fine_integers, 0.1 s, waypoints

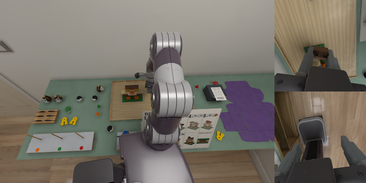R 307 -166 239, 0 0 -100, 0 -100 0, 94. L 112 525 163, 1 1 -100, -49 -87 -1, 31. Base. Head 81 57. Camera -48 71 865, 9 54 -84, 99 -16 0
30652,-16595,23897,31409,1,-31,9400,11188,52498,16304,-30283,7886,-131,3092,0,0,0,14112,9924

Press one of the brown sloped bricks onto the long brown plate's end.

30722,-16613,23875,31415,1,-17,9400,5141,56092,18599,-31115,3476,26,2103,-10,-9,-1,14091,9920
